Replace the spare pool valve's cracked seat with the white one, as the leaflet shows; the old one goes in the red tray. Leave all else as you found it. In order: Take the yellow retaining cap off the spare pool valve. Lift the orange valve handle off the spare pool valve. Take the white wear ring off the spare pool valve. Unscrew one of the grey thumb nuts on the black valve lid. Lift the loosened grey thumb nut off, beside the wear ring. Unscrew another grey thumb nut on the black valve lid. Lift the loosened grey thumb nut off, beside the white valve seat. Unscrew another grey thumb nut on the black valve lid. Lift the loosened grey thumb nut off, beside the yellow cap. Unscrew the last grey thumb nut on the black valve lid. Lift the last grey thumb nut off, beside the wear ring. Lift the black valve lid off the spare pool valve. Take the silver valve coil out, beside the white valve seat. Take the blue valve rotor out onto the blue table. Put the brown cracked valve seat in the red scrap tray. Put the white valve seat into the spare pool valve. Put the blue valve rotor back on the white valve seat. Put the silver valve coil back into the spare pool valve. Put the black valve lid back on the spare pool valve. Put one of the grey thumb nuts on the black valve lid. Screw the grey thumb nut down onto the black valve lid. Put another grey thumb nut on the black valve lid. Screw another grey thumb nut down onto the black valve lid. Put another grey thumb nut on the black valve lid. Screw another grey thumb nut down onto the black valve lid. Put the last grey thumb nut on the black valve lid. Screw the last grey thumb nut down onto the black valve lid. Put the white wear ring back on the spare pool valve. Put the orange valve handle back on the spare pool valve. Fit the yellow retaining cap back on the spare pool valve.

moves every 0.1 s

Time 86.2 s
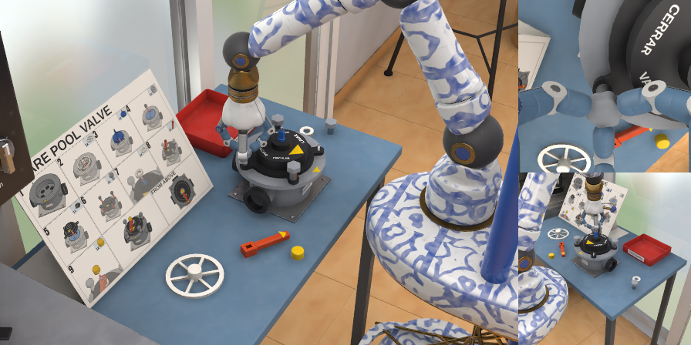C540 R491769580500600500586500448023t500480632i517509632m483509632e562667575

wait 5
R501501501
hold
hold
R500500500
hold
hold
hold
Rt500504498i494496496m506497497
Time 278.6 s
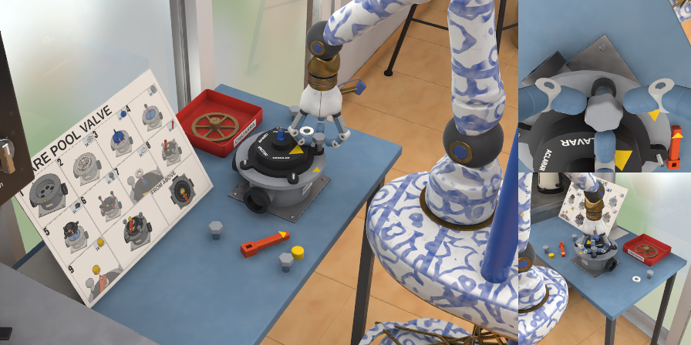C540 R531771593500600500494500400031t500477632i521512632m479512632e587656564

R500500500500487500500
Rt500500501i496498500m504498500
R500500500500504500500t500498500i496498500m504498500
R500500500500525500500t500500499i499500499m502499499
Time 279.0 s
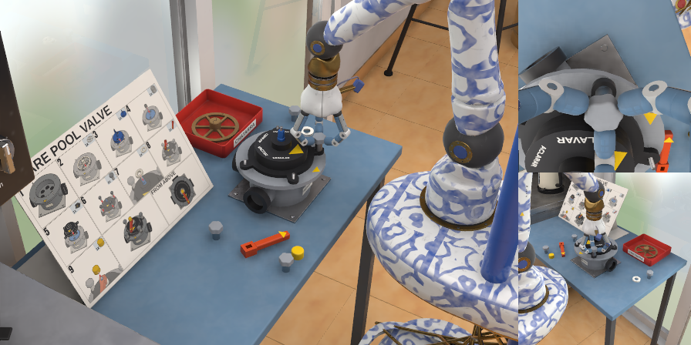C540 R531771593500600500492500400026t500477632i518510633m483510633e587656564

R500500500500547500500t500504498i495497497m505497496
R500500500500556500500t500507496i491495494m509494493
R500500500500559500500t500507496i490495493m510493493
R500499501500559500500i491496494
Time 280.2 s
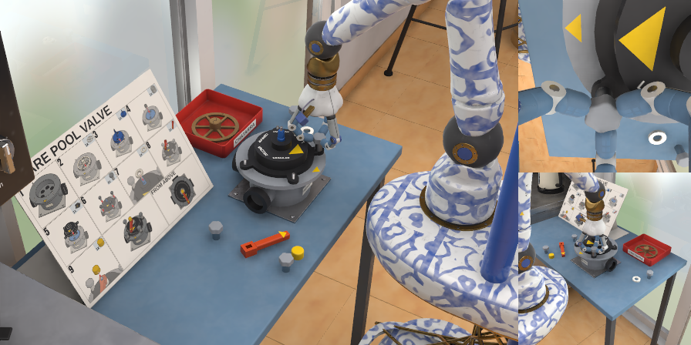C540 R531771593500600500457500590023t500480631i516509631m484511632e586656563

R501499499500559500500
R501499499501559500500
R501499499501559500500
R500499499500559500500
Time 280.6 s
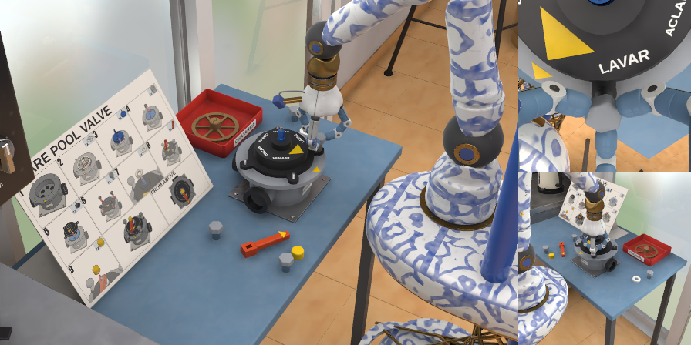C540 R531771594500600500543500590023t500480631i517509631m484511632e585656563

R500499499500559500500
R500499499501559500500
R500499499501559500500
R500499499500559500500
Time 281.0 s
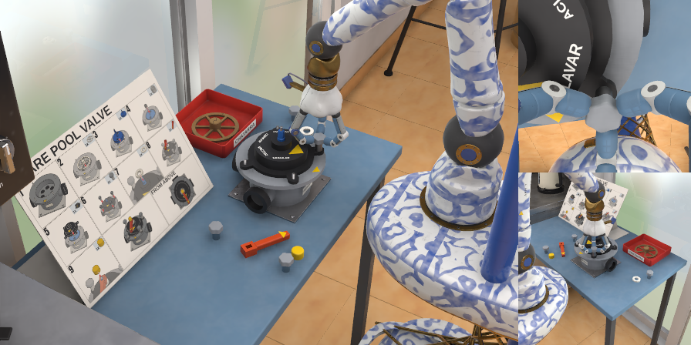C540 R531771593500600500597500523023t500480631i517509631m484511632e585656562

R500499499500556500500
R499499499500534500500
R499499499500513500500
Ri489497494m507492494
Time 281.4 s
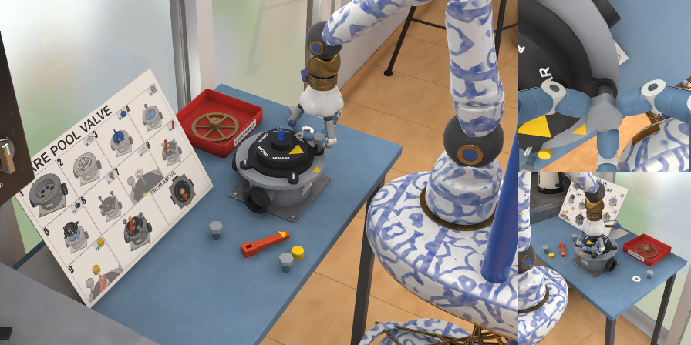C540 R531771593500600500598500481023t500480631i518508632m485512632e585656562

hold
Rt500504498i491498496m505494496
R500499500500499500500t500502499i497499499m502498499
Rt500499500i501500500m500501500
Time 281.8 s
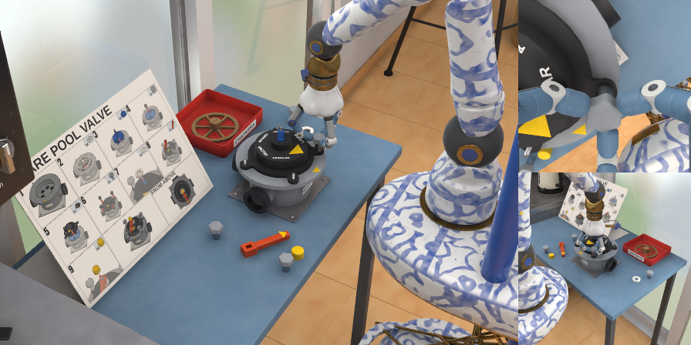C540 R531771593500600500598500482024t500479632i518509632m484512632e585656562

R500500500500499500500t500498500m499501500
Rt500498500i501501500m498501500
Rt500498500i502501500m498501500
R500498500t500495500i505503500m494502500
R500490499i504503500m494501500
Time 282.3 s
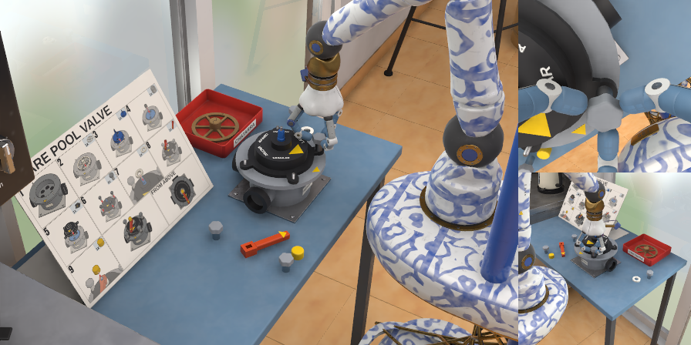C540 R531771593500600500598500482031t500476632i521510632m481514632e585656562

R500481499t500499501i501502500m497499500
R500475499500499500500t500498501i502503500m497500500
R498474498500495500500
R495479492500484500500m498501500
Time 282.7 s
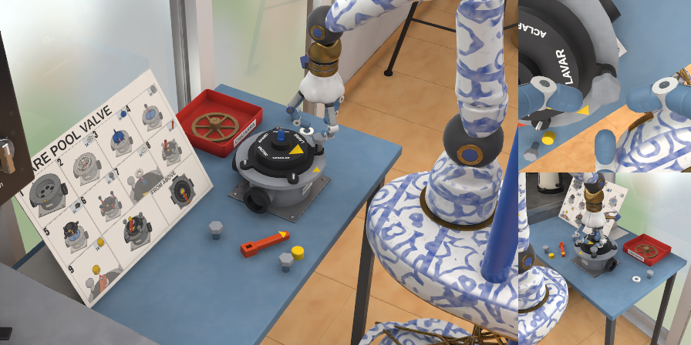C540 R531761593500600500599500485039t500472633i524514632m477514632e591655560

R490485484500471500500
R482493473500459500500m499500500
R474499464500450500500
R468506460500447500500
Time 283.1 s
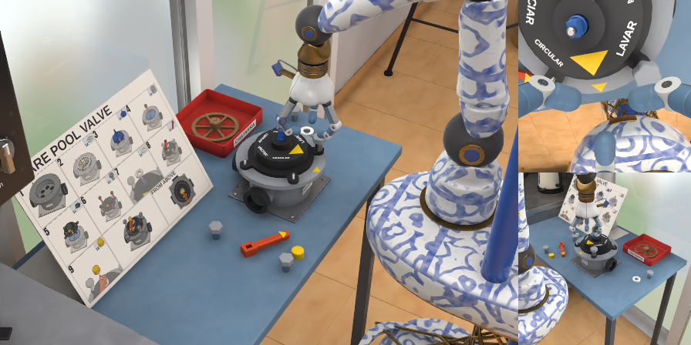C540 R523757582500600500591500542041t500471633i525514632m476514632e591655558

R465512459499446500500
R462516462499446500500
R460518466499446500500e462510505
R457521469499446500500
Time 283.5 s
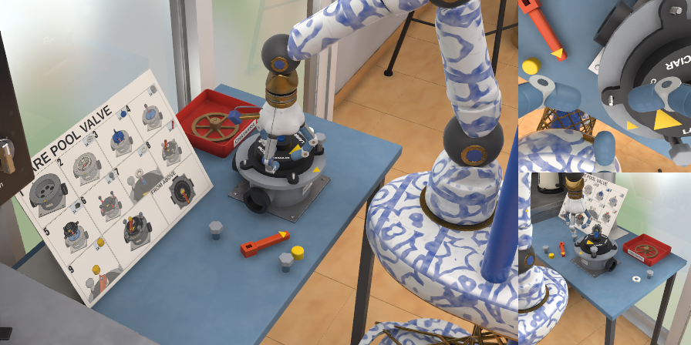C540 R508763565501600500531499595041t500471633i525514632m476514633e576658559

R456523472499446501500
R456526476499446501500
R456528480499446501500
R458530484499450501500
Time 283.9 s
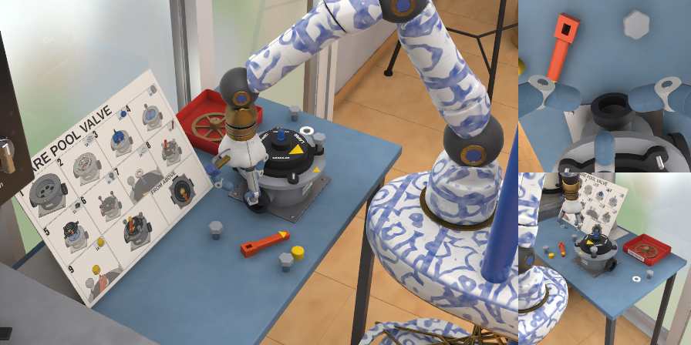C540 R489774553501600500452501587041t500471633i525514632m475514633e556667561

R463530488500455501500
R474526493500467501500
R486520497500480501500
R495511499500491501500
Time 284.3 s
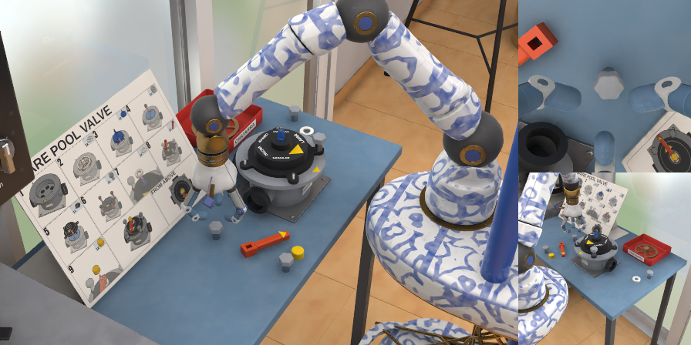C540 R477785549501600500415501553041t500471633i525514632m475514633e543678563

hold
hold
R500500501
R500501501
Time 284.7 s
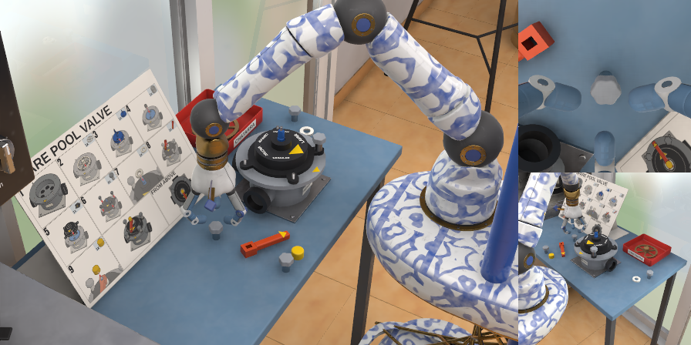C540 R477786549500600500414500551041t500471633i525514632m475514633e543678563

R500506501
R500511501
R499514500
R499515500t500503500i498499500m502499500
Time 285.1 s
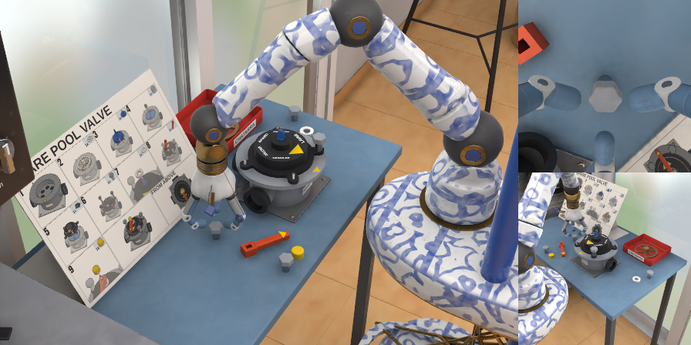C540 R477791549500600500414500551041t500471633i525514632m475514633e541680563

R500512501t500506500i496498500m504497500
R500509501
Rt500504500i496498500m504498500
R500501500t500503500i496498500m504498500
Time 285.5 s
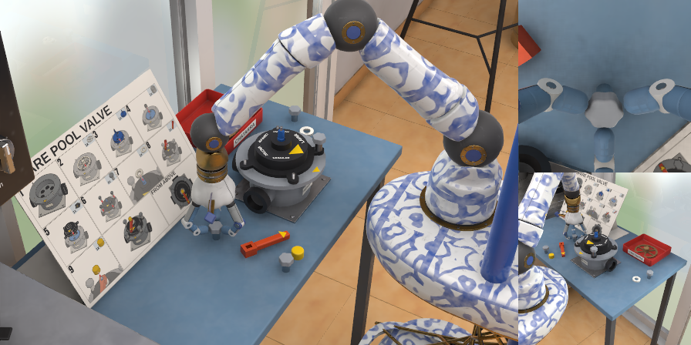C540 R477795549500600500414500551031t500477633i521512632m479512633e539682563

Ri496498500m504498500
Rt500503500i496498500m504498500
Rt500499500i500499500m501500500
Rt500502498i496497497m504497497
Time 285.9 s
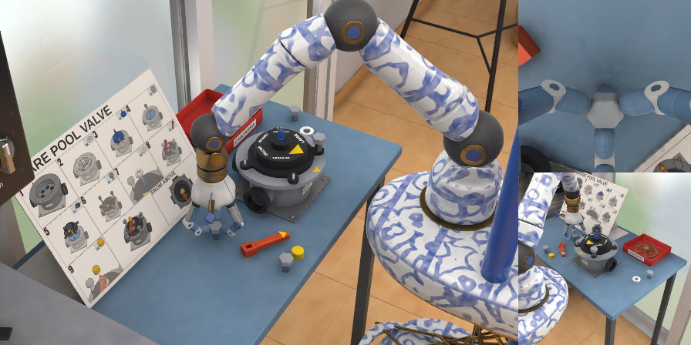C540 R477795549500600500414500551026t500479633i519511633m482510633e539682563

Rt500505496i492495495m508495494
Rt500508495i489494493m510494493
R500498500t500507496i490495494
R501492501500499500500
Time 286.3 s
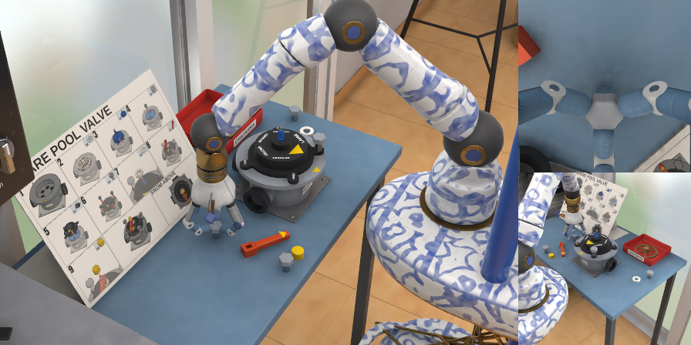C540 R477795549500600500414500551024t500479632i517510631m483509631e539682563

R501485502500496500500i491495495m509496495
R503481505500487500500
R504480507499476500500e511492514
R505480510499464499500e511493519
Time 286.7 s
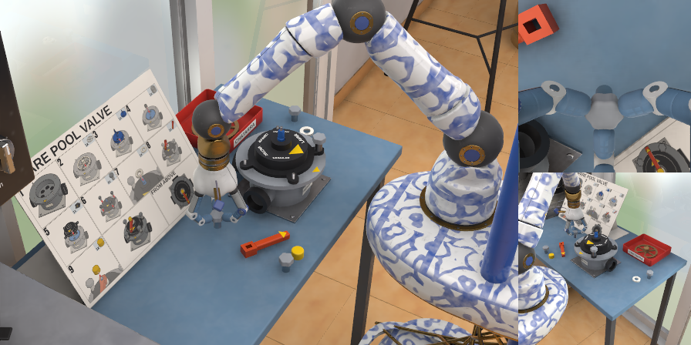C540 R478787551500600500405500533024t500480632i517510631m483509631e544678566

R506482512500456499500e511494519
R507483513500451499500
R507483514500448499500
R507484515500448500500
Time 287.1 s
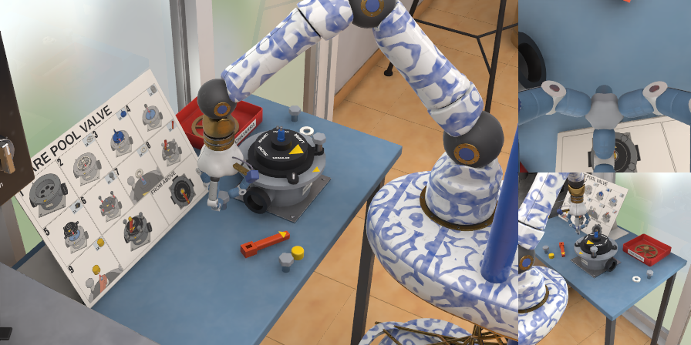C540 R480779557500600500407500462024t500480632i517510631m483509631e549676575

R507485515500448499500
R508485516500448499500
R508486516499448499500
R508486516499448499500e513501522
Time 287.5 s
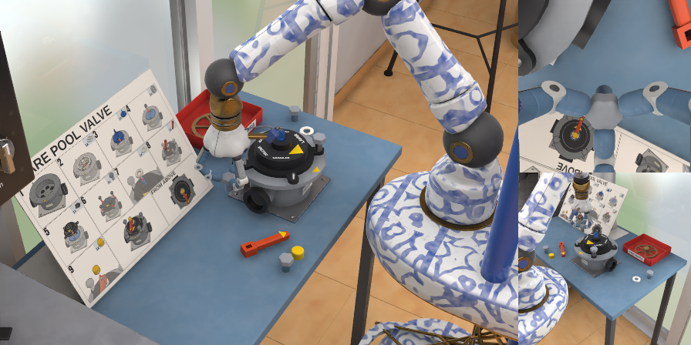C540 R484773564500600500461500408024t500480632i517510631m483509631e554674583

R508487516500448499500e512502522
R508487517500449499500i491494494
R508488517500448499500
R509488517499449500500
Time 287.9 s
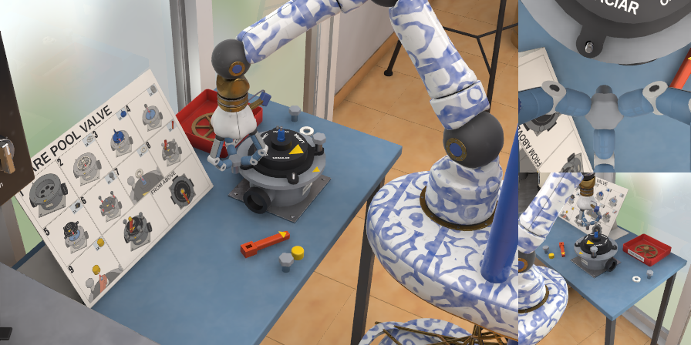C540 R487767571500600500538500408024t500480632i517510631m483509631e560675592

R509489517499453500500
R509490517500462499500
R507492516500473499500
R505498511500484500500
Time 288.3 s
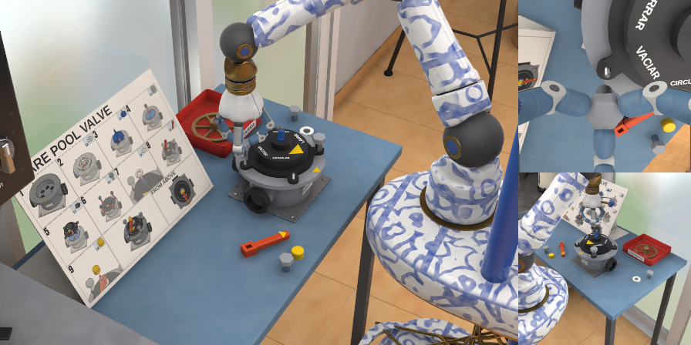C540 R490762579500600500582500443024t500480632i517510631m483509631e566676599

R503505505500493500500
R501509501
R500510500
R500506500
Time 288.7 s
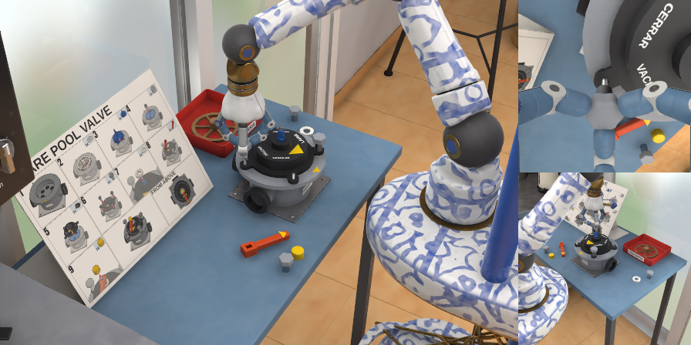C540 R491766580500600500586500449024t500480632i517510631m483509631e566677600

hold
hold
hold
R501501501
hold
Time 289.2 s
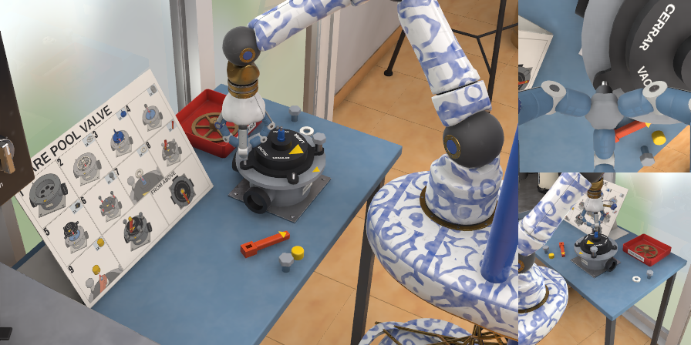C540 R491766580500600500586500448024t500480632i517510631m483509631e565677600

R500502501
R500504500
R500505500
R500504500
